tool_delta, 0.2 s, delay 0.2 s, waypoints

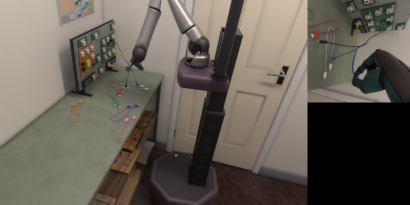R -46 608 1375, 44 77 46, -69 -3 72, 0, tips 15 36 125, 16 57 126, 6 45 63, -10 43 56, -22 42 51. Base. Camera 1667, 4 53 85, 100 -7 0

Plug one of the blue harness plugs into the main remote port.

R514489482500501500500t502515495i503484494m500500500r500500499l500500500 B500500500
